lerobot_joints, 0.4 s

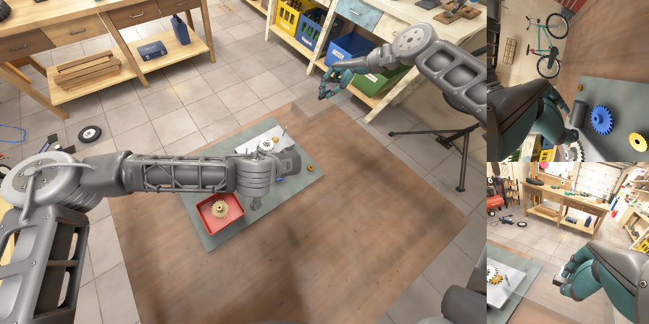R joints 103 57 -105 69 126 -58 -16, 652 -359 184, -13 29 -95, 91 41 0, 10, tips 15 35 124, 23 60 125, 6 59 125, -10 43 56. L joints 87 16 -94 113 45 -53 9, 437 -157 114, 56 -4 -83, 4 100 -2, 22, tips 15 -22 125, 15 -72 126, 7 -44 74, -10 -41 66. Torso joints 374. Base. Head -8 64. Camera 221 -8 597, 44 -6 -90, -13 -99 0
{"right_j1.pos": 103.3, "right_j2.pos": 57.2, "right_j3.pos": -104.9, "right_j4.pos": 68.5, "right_j5.pos": 125.5, "right_j6.pos": -57.8, "right_j7.pos": -15.7, "right_grip.pos": 10, "right_thumb_x.pos": 15.0, "right_thumb_y.pos": 35.0, "right_thumb_z.pos": 124.0, "right_index_x.pos": 23.2, "right_index_y.pos": 60.0, "right_index_z.pos": 125.2, "right_middle_x.pos": 6.3, "right_middle_y.pos": 59.4, "right_middle_z.pos": 124.7, "right_ring_x.pos": -9.9, "right_ring_y.pos": 42.8, "right_ring_z.pos": 55.5, "left_j1.pos": 86.7, "left_j2.pos": 15.6, "left_j3.pos": -94.3, "left_j4.pos": 113.0, "left_j5.pos": 45.4, "left_j6.pos": -52.6, "left_j7.pos": 9.1, "left_grip.pos": 22, "left_thumb_x.pos": 15.0, "left_thumb_y.pos": -21.6, "left_thumb_z.pos": 124.6, "left_index_x.pos": 14.6, "left_index_y.pos": -72.3, "left_index_z.pos": 125.9, "left_middle_x.pos": 6.6, "left_middle_y.pos": -44.0, "left_middle_z.pos": 74.4, "left_ring_x.pos": -9.9, "left_ring_y.pos": -40.5, "left_ring_z.pos": 65.8, "t1.pos": 373.6, "forward.pos": 0.0, "left.pos": 0.0, "turn_left.pos": 0.0, "pan.pos": -7.7, "tilt.pos": 63.7}

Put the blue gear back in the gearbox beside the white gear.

{"right_j1.pos": 103.3, "right_j2.pos": 57.1, "right_j3.pos": -104.9, "right_j4.pos": 68.5, "right_j5.pos": 125.5, "right_j6.pos": -57.9, "right_j7.pos": -15.7, "right_grip.pos": 0, "right_thumb_x.pos": 15.8, "right_thumb_y.pos": 45.9, "right_thumb_z.pos": 120.3, "right_index_x.pos": 22.6, "right_index_y.pos": 55.9, "right_index_z.pos": 124.0, "right_middle_x.pos": 5.6, "right_middle_y.pos": 53.8, "right_middle_z.pos": 122.4, "right_ring_x.pos": -9.9, "right_ring_y.pos": 42.9, "right_ring_z.pos": 55.4, "left_j1.pos": 84.6, "left_j2.pos": 16.0, "left_j3.pos": -97.8, "left_j4.pos": 113.0, "left_j5.pos": 42.2, "left_j6.pos": -48.6, "left_j7.pos": 7.4, "left_grip.pos": 22, "left_thumb_x.pos": 15.2, "left_thumb_y.pos": -21.6, "left_thumb_z.pos": 124.6, "left_index_x.pos": 14.5, "left_index_y.pos": -72.2, "left_index_z.pos": 125.8, "left_middle_x.pos": 6.5, "left_middle_y.pos": -44.1, "left_middle_z.pos": 74.5, "left_ring_x.pos": -9.9, "left_ring_y.pos": -40.6, "left_ring_z.pos": 65.2, "t1.pos": 373.8, "forward.pos": 0.0, "left.pos": 0.0, "turn_left.pos": 0.0, "pan.pos": -7.7, "tilt.pos": 63.7}
